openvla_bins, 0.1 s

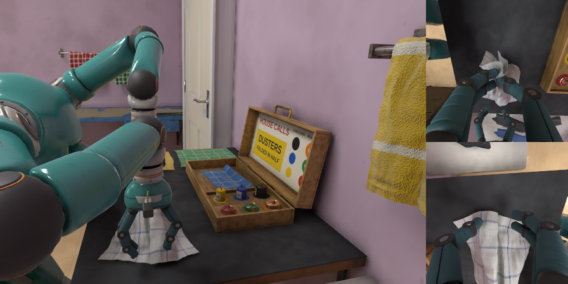R -129 212 608, -2 97 26, -97 5 -25, 50, tips 0 -34 146, 12 33 147, -12 33 146. L -171 92 755, -3 97 25, 97 -3 24, 0, tips 0 9 146, 12 -4 148, -12 -7 146. Base. Camera 413, 2 -97 -25

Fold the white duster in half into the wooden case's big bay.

128 128 128 128 128 128 101 128 128 128 128 128 128 128 128 128 128 128 128 128 128 128 0 128 128 128 128 128 128 128 128 128 128 128 128
